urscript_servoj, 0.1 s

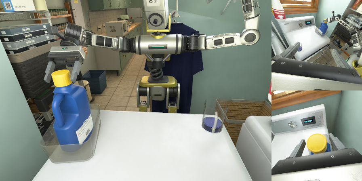R joints 113 43 -100 67 -99 51 27, 699 -301 1259, 82 5 -57, 6 -100 0, 80. L joints 108 67 -19 103 -60 107 18, 272 285 1463, 62 -63 -47, -71 -70 0, 110. Torso joints 473. Camera 1144 30 1453, -87 -16 -46, -15 99 -5
servoj([1.9768, 0.7450, -1.7486, 1.1706, -1.7205, 0.8871, 0.4641]) # right
rq_move(69) # right
servoj([1.8930, 1.1638, -0.3379, 1.7910, -1.0489, 1.8658, 0.3157]) # left
rq_move(0) # left
set_torso([0.473])

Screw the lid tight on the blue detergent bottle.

servoj([1.9763, 0.7448, -1.7490, 1.1714, -1.7214, 0.8866, 0.4657]) # right
